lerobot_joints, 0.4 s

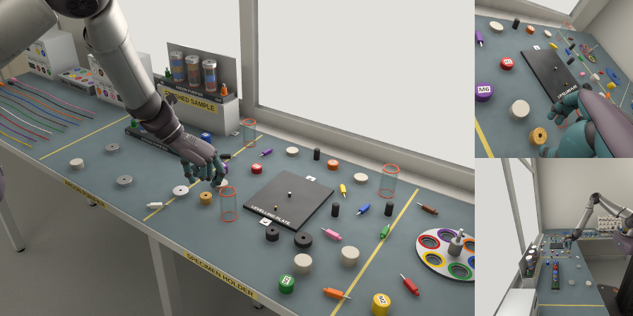R joints 35 63 38 108 64 -53 -47, 539 -102 68, 0 1 -100, 65 -76 -1, 38, tips 15 20 124, 24 74 125, 6 74 125, -10 40 66, -21 39 60. Torso joints 784. Base. Camera 103 -806 665, 51 66 -55, 78 -63 -4
{"j1.pos": 35.0, "j2.pos": 62.6, "j3.pos": 37.6, "j4.pos": 107.9, "j5.pos": 63.9, "j6.pos": -52.6, "j7.pos": -46.7, "grip.pos": 40, "thumb_x.pos": 15.2, "thumb_y.pos": 20.2, "thumb_z.pos": 124.2, "index_x.pos": 24.0, "index_y.pos": 73.6, "index_z.pos": 125.2, "middle_x.pos": 6.1, "middle_y.pos": 73.6, "middle_z.pos": 125.0, "ring_x.pos": -9.8, "ring_y.pos": 40.2, "ring_z.pos": 65.6, "little_x.pos": -21.0, "little_y.pos": 39.2, "little_z.pos": 59.8, "t1.pos": 783.7, "forward.pos": 0.0, "left.pos": 0.0, "turn_left.pos": 0.0}

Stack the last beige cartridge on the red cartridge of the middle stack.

{"j1.pos": 34.8, "j2.pos": 64.7, "j3.pos": 37.0, "j4.pos": 107.1, "j5.pos": 61.8, "j6.pos": -53.1, "j7.pos": -45.4, "grip.pos": 40, "thumb_x.pos": 15.3, "thumb_y.pos": 19.4, "thumb_z.pos": 124.2, "index_x.pos": 23.9, "index_y.pos": 74.1, "index_z.pos": 125.2, "middle_x.pos": 6.1, "middle_y.pos": 73.7, "middle_z.pos": 125.0, "ring_x.pos": -9.9, "ring_y.pos": 40.2, "ring_z.pos": 65.6, "little_x.pos": -20.7, "little_y.pos": 39.2, "little_z.pos": 59.8, "t1.pos": 783.7, "forward.pos": -0.1, "left.pos": -0.2, "turn_left.pos": 0.0}
